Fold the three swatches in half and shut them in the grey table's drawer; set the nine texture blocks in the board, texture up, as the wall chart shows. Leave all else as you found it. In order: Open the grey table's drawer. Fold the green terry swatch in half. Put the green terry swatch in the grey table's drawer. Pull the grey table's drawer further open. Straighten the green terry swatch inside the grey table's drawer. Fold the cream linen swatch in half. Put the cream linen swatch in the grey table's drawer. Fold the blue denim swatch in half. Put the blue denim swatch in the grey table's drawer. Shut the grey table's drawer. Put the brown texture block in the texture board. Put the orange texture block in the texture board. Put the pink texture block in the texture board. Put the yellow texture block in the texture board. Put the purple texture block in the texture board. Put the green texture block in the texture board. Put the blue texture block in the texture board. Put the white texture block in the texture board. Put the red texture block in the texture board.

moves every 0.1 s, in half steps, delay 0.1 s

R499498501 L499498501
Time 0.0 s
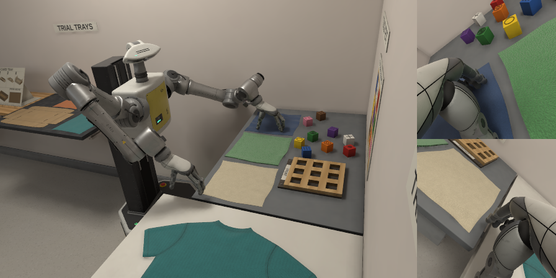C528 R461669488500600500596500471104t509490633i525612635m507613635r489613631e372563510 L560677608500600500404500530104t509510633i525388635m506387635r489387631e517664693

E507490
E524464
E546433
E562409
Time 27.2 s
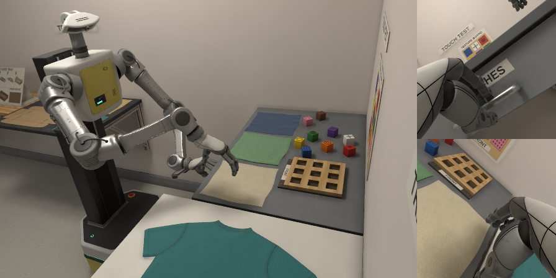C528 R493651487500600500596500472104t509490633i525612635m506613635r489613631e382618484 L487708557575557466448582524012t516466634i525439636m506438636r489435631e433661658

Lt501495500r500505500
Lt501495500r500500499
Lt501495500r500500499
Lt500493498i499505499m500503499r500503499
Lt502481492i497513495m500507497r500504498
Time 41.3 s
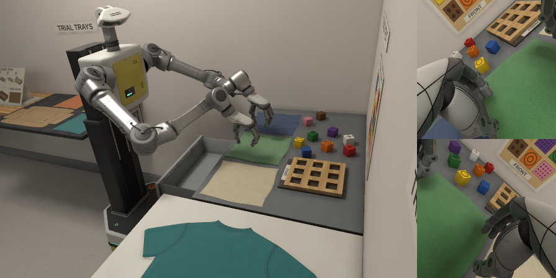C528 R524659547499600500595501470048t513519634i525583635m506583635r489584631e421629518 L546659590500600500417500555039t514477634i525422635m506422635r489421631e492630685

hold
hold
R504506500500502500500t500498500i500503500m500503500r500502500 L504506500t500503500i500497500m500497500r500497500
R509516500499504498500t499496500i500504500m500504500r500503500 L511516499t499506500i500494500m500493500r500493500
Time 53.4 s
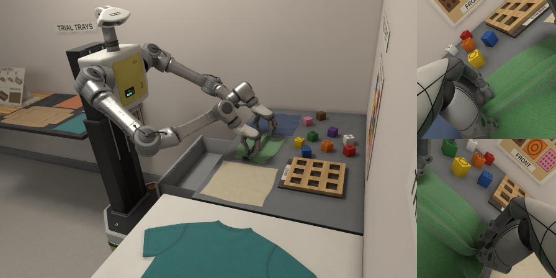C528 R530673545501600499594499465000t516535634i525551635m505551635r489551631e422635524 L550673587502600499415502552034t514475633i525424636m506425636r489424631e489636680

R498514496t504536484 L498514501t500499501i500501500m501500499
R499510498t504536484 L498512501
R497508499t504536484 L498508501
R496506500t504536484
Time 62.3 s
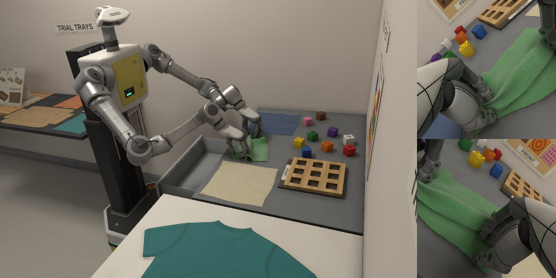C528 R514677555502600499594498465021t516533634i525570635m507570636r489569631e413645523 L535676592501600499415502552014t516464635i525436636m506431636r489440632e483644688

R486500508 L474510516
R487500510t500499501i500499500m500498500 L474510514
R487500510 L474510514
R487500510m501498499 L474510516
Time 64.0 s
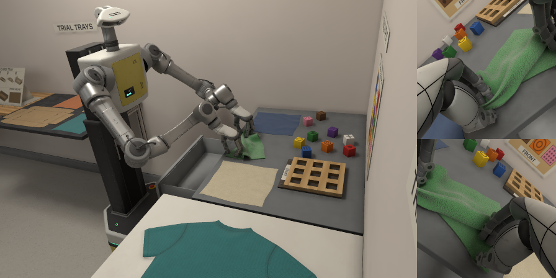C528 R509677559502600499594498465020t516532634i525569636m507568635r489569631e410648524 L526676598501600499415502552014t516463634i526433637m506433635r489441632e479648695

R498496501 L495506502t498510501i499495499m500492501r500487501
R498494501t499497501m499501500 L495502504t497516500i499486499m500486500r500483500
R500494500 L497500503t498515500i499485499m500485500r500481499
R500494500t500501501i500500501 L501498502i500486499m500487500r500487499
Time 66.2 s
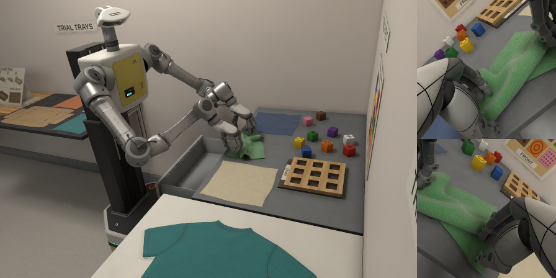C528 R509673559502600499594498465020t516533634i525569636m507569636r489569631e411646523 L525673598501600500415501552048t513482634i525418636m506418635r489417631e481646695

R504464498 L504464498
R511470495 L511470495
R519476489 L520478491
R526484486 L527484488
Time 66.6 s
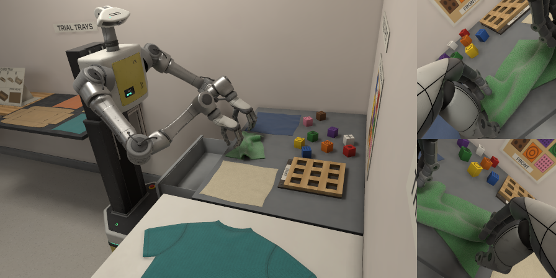C528 R510666559502600499594498465020t516533634i525569636m507569636r489569631e414642522 L527666598501600500415501552048t513482634i525418636m506417635r489417631e483643693

R529488487 L528488485
R527492488 L526490486
R524492489 L524492489e514484487
R520492491 L520492491
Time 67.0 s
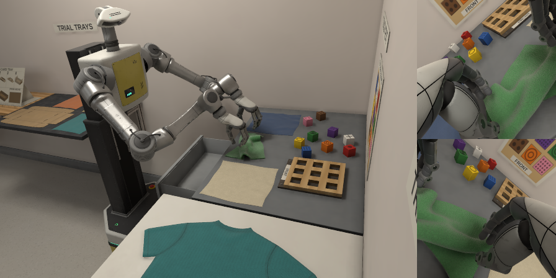C528 R516663556501600499594499465020t516533634i525569636m507569636r489569631e418639522 L533663595500600500415500552048t513482634i525418636m506417635r489417631e486640689

R515494493 L515494493
R511494495 L508494494
L504498498
L500498500
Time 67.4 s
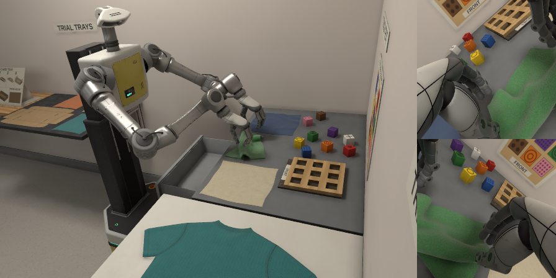C528 R520663554501600499594499465020t516533634i525569636m507569636r489569631e420637523 L537662593500600500415500552048t513482634i525418636m506417635r489417631e488638688

hold
hold
R504498498t500502500i500497500m500497500r500498500 L502500499t500498500i500503500m500502500r500502500
R509498496500498500500t501504500i500494500m500494500r500495500 L505500498501498502500t501495500i500506500m500505500r500505500
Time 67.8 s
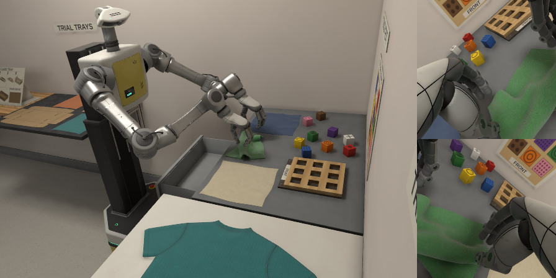C528 R520663554502600499594498465020t516533634i525569636m507569636r489569631e420637523 L537662593501600500415501552048t513482634i525418636m506417635r489417631e488638688

R515498495500496500500i500494500r500495500 L510500498
R520500495500494500500t501504501i500494500m500494500r500495500 L513500499501496502500t501496500i500506500m500505500r500505500
R524500495500494500500i500494500m500494500r500495500 L514500498501496502500t501496500i500506500m500505500r500505500
R528500494500494500500t501504500i500494500m500494500r500495500 L518500496502496504500i500506500m500505500r500505500
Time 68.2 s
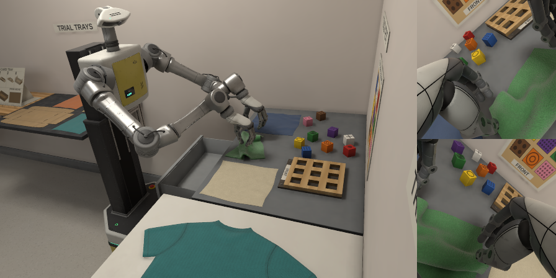C528 R524663553501600499595499468008t516537635i525561636m507561636r489563631e422636523 L539663593499600500414499550036t514476634i525425636m506423635r489423631e488637686

R530500493502494499500t501506500i500494500m500495500r500495500 L518500496502496504500t501496500i500506500m500505500r500505500
R528500494502494499500t501506500r500495500e518480505 L516502497501496502500t501496500i500506500m500505500r500505500
R528498494500494500500t501505500 L514504496501496502500t501496500i500506500m500505500r500505500
R528498494500494500500t501508497i499495497m499497498 L512506497t501496500i500506500m500505500r500505500
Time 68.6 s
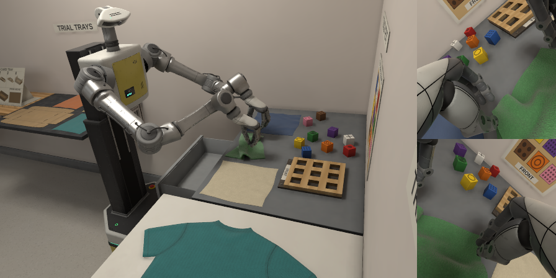C528 R531663552501600500596499472000t517543635i525555636m507555636r489556632e425633525 L543664592496600501412496548024t515471634i525433636m506430635r489430631e489635683

R529500496500494500500t501510496i498494497m499497498 L508510498500498500500t501496500i500506500m500505500r500505500
R528500494499494498500t502517493i497490496m499495497 L506512499500498500500t501496500i500506499m500505500r500505500
R523504494499494498500t501516494i498491496m500496498 L503514501t501496500i500507499m500505500r500505500
R520508495t500506498i499495498m500499500 L500516500t501496500m501505500r500505500
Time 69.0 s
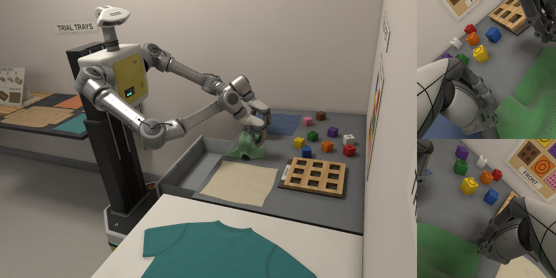C528 R538664550500600500597500477000t518547634i525555636m506553634r489555631e430629527 L546667592495600502412495546010t516466634i525442635m506437635r489437631e489636682

R513514499500498500500t500501499i500498499m500500501 L497518499t501496500i500503500m501505500r500505500
R506522499500498500500 L497518499t501496500m500505500r500505500
R501528497 L498520501t501496500m500505500r500505500
R499530498 L498520501t501496500r500503500
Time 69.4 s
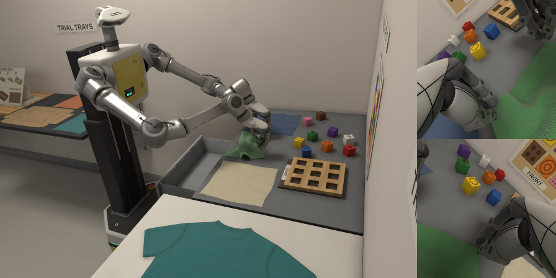C528 R540668550500600500598500478000t518545634i526556636m506554635r489555631e431629529 L546670591495600502412495546002t517462634i525445635m507442635r489443631e488637682

R498526501 L496518502t501496500
R498524501 L496514500t501496501i500503500m500504500r500503500
R498520501 L497512499t501496500i500504499m500504500r500504500
R496516502 L498510501t501495500
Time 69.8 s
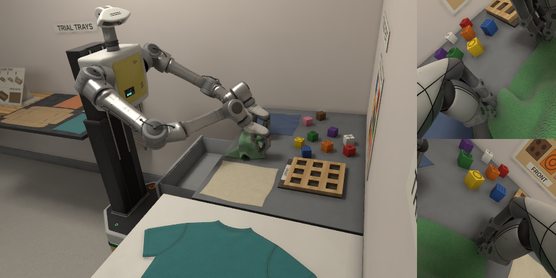C528 R540674550500600500598500478000t518545634i526556636m506553635r489555631e430631530 L545674592495600502412495546000t517458635i525445636m507446636r489446632e487639682

R496512500 L498508501t501493499
R497508499 L498504501
Lt502484494i497507497m499506497
Lt504471487i495515494m499510495
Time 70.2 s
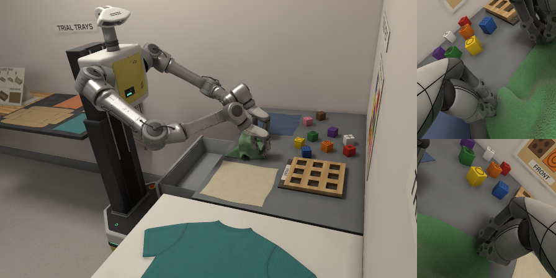C528 R540677550500600500598500478000t518545634i526556636m506553635r489555631e430632531 L545676592496600502412495546000t518455635i525446635m507447636r489449631e487640682

Lt505461479i494521490m498513493
Lt505463480i496523489m498512493
Lt505463479i497524488
R498500501 L498502501t505464480i494522489
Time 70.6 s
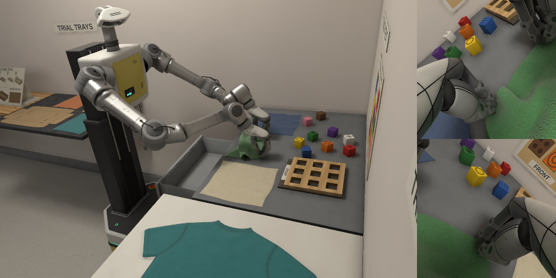C528 R540676550500600500598500478000t518545634i526556636m506553635r489555631e430632531 L545676592496600502412495546000t518453634i525446636m508449636r489449631e487640682

R498502501i499497499 L498506501t505464480i494522489
L497508499t505465480
L497506499t504465480
Rt502516494i497487495m500494497r500496500 Lt505465480
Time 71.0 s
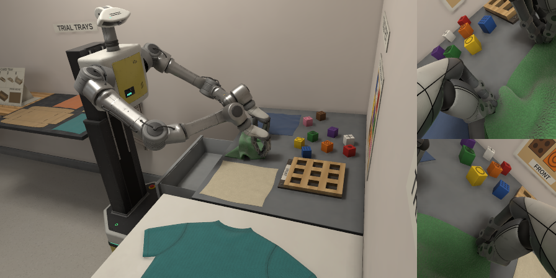C528 R540677550500600500598500478000t518545634i525555636m506553635r489555631e430633531 L545677591496600502412495546000t518452634i526446636m507449635r489449631e486640682

R497500499t503529486i495480491m500490495 L498502501t505465480
Rt504535481i493477489m499489494 Lt504465480
Rt504534482m499491495 Lt504465480
R498498501t504533482 Lt504465480
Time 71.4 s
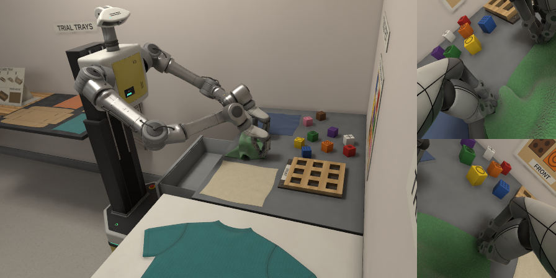C528 R540677550500600500598500478000t518549633i526554636m507551634r489551631e430633531 L545677592496600501412495546000t518452634i526446636m507449635r489449631e486640682

Rt504532482 Lt504465480
Rt504532482 Lt504465480
Rt504532482 Lt504465480
Rt504532482 Lt504465480
R501500497t504532482 L504502498t504465480
R504500494t504531482 L510502498t504465480
R507500490502502499500t504531482 L517502494t504465480
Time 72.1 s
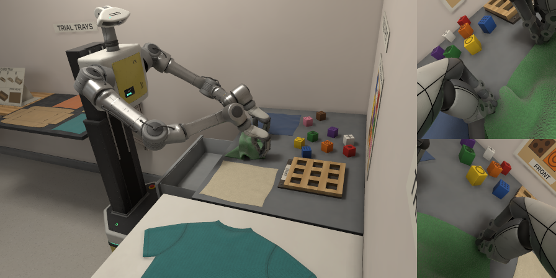C528 R540677549500600500598500478000t518549633i526555636m507550634r489551631e430633531 L546677591496600502412495547000t518452634i526446636m507450635r489449631e486640681

R510502489502504499500t504531482 L523502494502500499500t504465480
R512502488500504500500t504531482 L527502492t505465480
R513500485500504500500t504531482 L529504491500502500500t504465480
R513500485500504500500t504531482 L531504490500502500500t505465480
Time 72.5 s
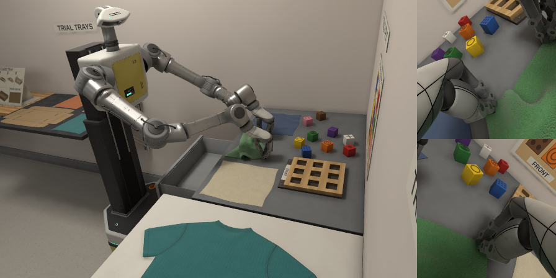C528 R543678547500600500597500476000t518549633i526554636m507550634r489551631e431632533 L551678590495600502412495547000t518452634i526446636m507451635r489449631e488638678

R513502485500504500500t504531482 L533504490t505465480
R515502484499504498500t504532482 L531504490t505465480
R514502483499504498500t504532482 L532504492t505464480
R512502483500504500500t504532482 L532504492500502500500t505465480
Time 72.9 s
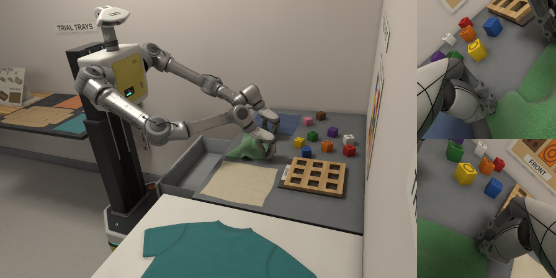C528 R546678544501600501596500473000t518549633i526554636m507550634r489551631e433630534 L557678588495600502412495548000t518452634i526446636m507451635r489449631e489635674

R512502483498504501500t504532482 L533504490t505464480
R515502484498504501500t504532482 L533504490t505465480
R515502484500504500500t504532482 L531504490501500497500t505464480
R512502483500504500500t504532482 L532504492t505464480
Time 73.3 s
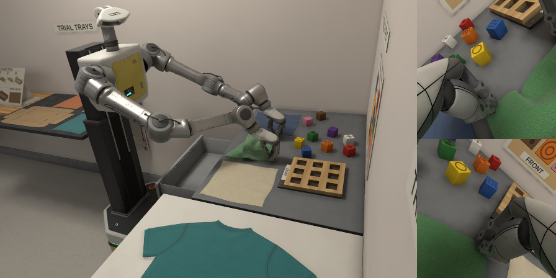C528 R549678541500600500596500471000t518549633i526554636m507550634r489551631e436627537 L564678586495600502413494549000t518452634i526446636m507451635r489449631e491631669

R512502483499504498500t504532482 L532504492502502499500t505464480
R514502483499504498500t504532482 L533504491t505464480
R512502483500504500500t504532482 L531504490t505464480
R513502485500504500500t504532482 L529506491t505465480
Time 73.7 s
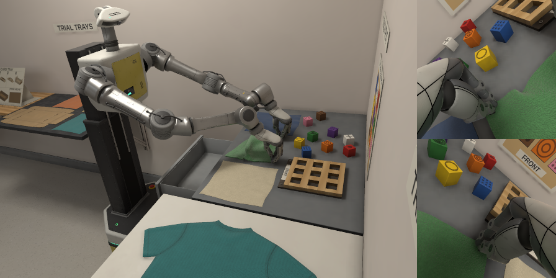C528 R552678538501600501595500468000t518549633i526554636m507550634r489551631e439625539 L570678584495600503413494550000t518452634i526446636m507451635r489449631e492627662

R511502486500504500500t504532482 L523504494499502498500t505464480
R508504490498504501500t504532482 L522504495t505464480
R505502491t504532482 L518504496t505464480
R503502492t504532482 L514504496t505465480
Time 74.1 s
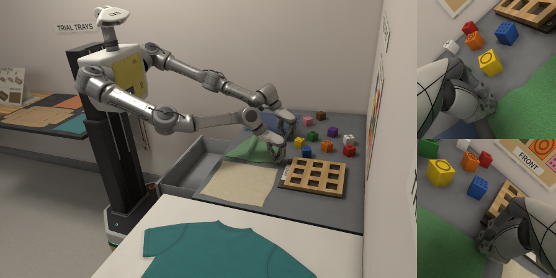C528 R554678535500600501594500466000t518549633i526554636m507550634r489551631e442622542 L575678582495600503414494551000t518452634i526446636m507451635r489449631e492623656

R502502495500502500500t504532482 L508504498t505464480
Rt504532482 Lt505464480
R499502498t504532482 Lt505464480
Rt504532482 Lt505465480
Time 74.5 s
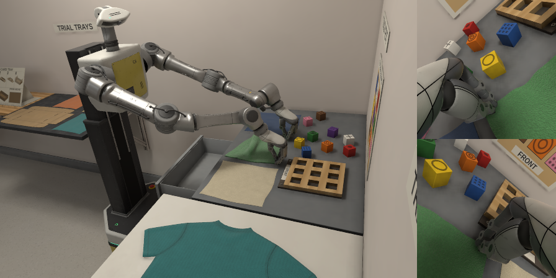C528 R555678535500600501594500465000t518549633i526554636m507550634r489551631e443621544 L577678582495600503414494551000t518452634i526446636m507451635r489449631e492621653

Rt504532482 Lt505465480
Rt504532482 L498500501t505465480
Rt504532482 L498488501t505465480
Rt504532482 L498474501t505465480
Rt504532482 L494456501t504465481
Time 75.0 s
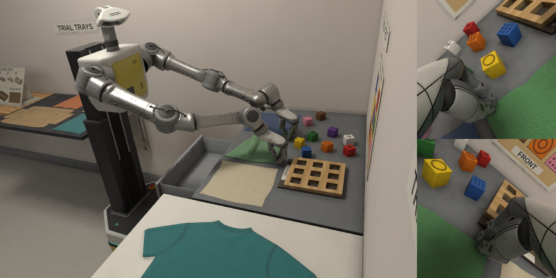C528 R556678534500600501594500465000t518549633i526554636m507550634r489551631e443621544 L577676582495600503414494551000t518451634i526445636m507450635r489449631e493620654

Rt504532482 L485450505t504466481
Rt504532482 L466458511t504466481
Rt504532482 L447474518499500498500t504466481
Rt504532482 L431486523t499503501i499500500m499495501r500496500
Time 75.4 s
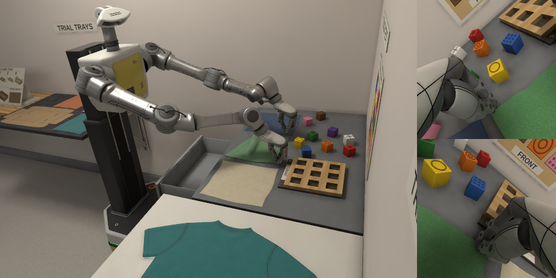C528 R556678534500600501594500465000t518549633i526554636m507550634r489551631e443621543 L574668583496600503414495550000t518451634i526445636m507451635r489449631e494621660

Rt504532482 L423494524
Rt504532482 L419498526500500500500i499501499e488538560
Rt504532482 L419498524499500498500t500497499i499504498m500499500
Rt504532482 L419498526t500495498i499505498
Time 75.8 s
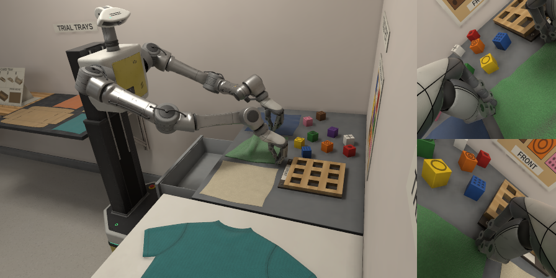C528 R556678534500600501594500465000t518549633i526554636m507550634r489551631e443621543 L559666588498600502414497550000t518454635i525444636m506447635r489445631e492631674

Rt504532482 L421498525498500501500t501497499i499503499
Rt504532482 L422502522498502501500t500498499
Rt504532482 L430508521499502498500i499503499
Rt504532482 L449524514
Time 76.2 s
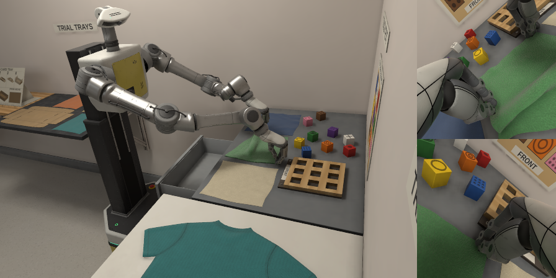C528 R556678534500600501594500465000t518549633i526554636m507550634r489551631e443621543 L543666593500600500414500550000t518454634i525443636m506446635r489445631e488638685

Rt504532482 L470536507
Rt504532482 L487544501
Rt504532482 L496542500
Rt504532482 L498532501
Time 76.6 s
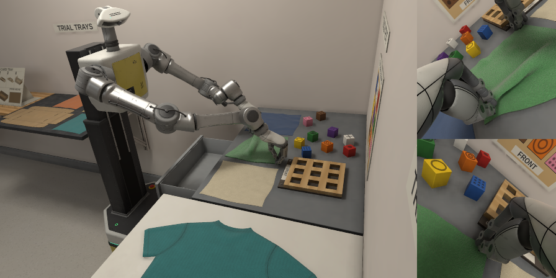C528 R556678534500600501594500465000t518549633i526554636m507550634r489551631e443621544 L536672595500600500414500551000t518454634i525443636m506446635r489445631e483644689

Rt504532482 L498520501t502488496i498510497m500507499r500504500
Rt504532482 L497510499t505474488i496517493m499511496
Rt504532482 Lt508464481i494523489m499513494
Rt504532482 Lt505464480
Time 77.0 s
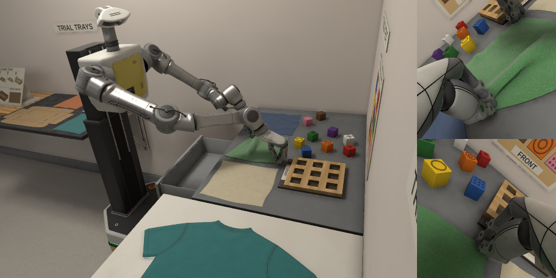C528 R556678534500600501594500465000t518549633i526554636m507550634r489551631e443621544 L536677595500600500414500551000t518453634i525445636m506449635r489448632e482646689

Rt504532482 Lt504466481i494524488
Rt504532482 Lt504468482i493524489m500504497
Rt504532482 L497504499t504468482
Rt504532482 L499506498t504468481
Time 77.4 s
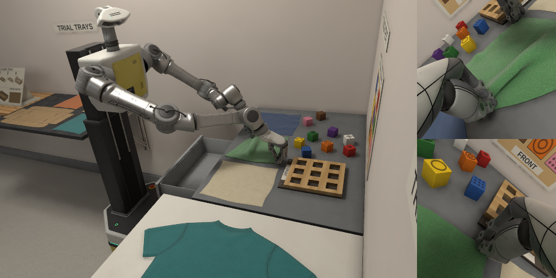C528 R556678534500600500594500465000t518549633i526554636m507550634r489551631e443621544 L536677595500600500414500551000t519449633i526444636m505456632r489449631e482646689

Rt504532482 L499504498t504468481
Rt504532482 Lt504468482
Rt504532482 Lt504468482
Rt504532482 Lt504468482
Rt504532482 Lt504467482
Rt504532482 Lt504467482
Rt504532482 L497502499t504467481
Rt504532482 L494502501t504467481
Rt504532482 L489502505t504468481
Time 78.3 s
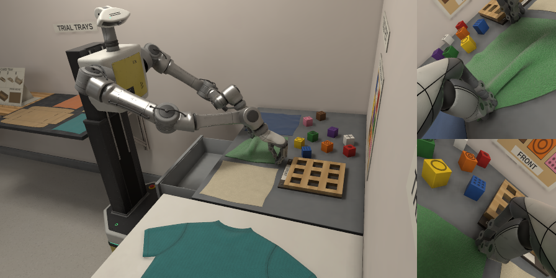C528 R556678534500600500594500465000t518549633i526554636m507550634r489551631e443621544 L536677595500600500414500551000t519449633i526444636m505458630r489449631e482646689

Rt504532482 L484502507t504468481
Rt504532482 L478502510t504468481
Rt504532482 L476502511t504469482m500501499
Rt504532482 L474504514t504469482
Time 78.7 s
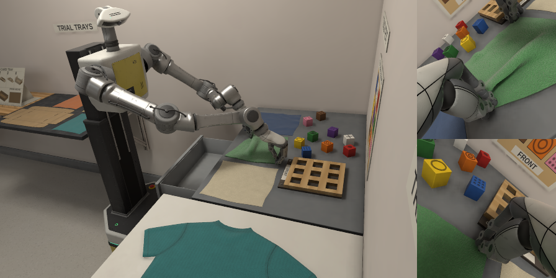C528 R556678534500600501594500465000t518549633i526554636m507550634r489551631e443621544 L533677597500600500414500551000t519448633i527443637m505458630r489449631e481647691

Rt504532482 L474504514t504469482
Rt504532482 L472504515t504469482
Rt504532482 L471504513501500502500t504469482
Rt504532482 L474504514t504469482
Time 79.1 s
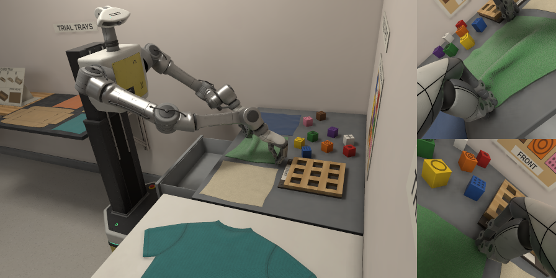C528 R556678534500600501594500465000t518549633i526554636m507550634r489551631e443621544 L529678599501600500414501551000t519448633i527443637m506458630r489449631e479649694

Rt504532482 L475504513t504469482
Rt504532482 L477504513t504469482
Rt504532482 L480504509t504469482
Rt504532482 L484504507t504469482
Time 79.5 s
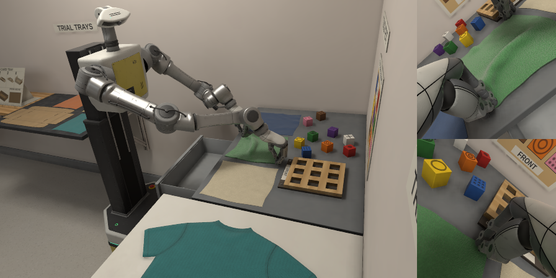C528 R556678534500600501594500465000t518549633i526554636m507550634r489551631e443621544 L524678602500600500414501551000t519448633i527443637m506458630r489449631e476651697

Rt504532482 L485504507t504469482
Rt504532482 L489504505t504469482
Rt504532482 L493504503t504469482
Rt504532482 Lt504469482
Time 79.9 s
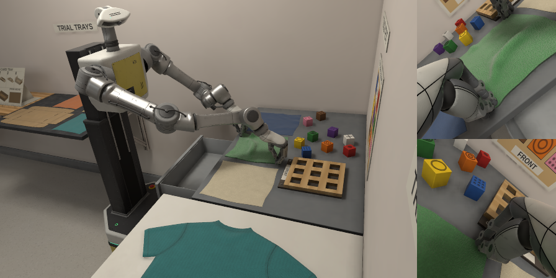C528 R556678534500600501594500465000t518549633i526554636m507550634r489551631e443621544 L522678603500600500414501551000t519448633i527443637m506458630r489449631e476651698

Rt504532482 Lt504469482
Rt504532482 Lt504469482
Rt504532482 Lt504469482
Rt504532482 Lt504469482
Rt504531483 L496502502t503470483i493524489
R494492501t502519490i495487494m499499498r499505500 L496494502t501482490i495515493m500494502r500495500
R494480501t499498499i498503499m500510501r500507499 L496484502t498504499i498500498m502483505r500493499
R494470501t497484502i500512500m500514502r500512500 L500472500t497519502i499491499m501480505r500488500
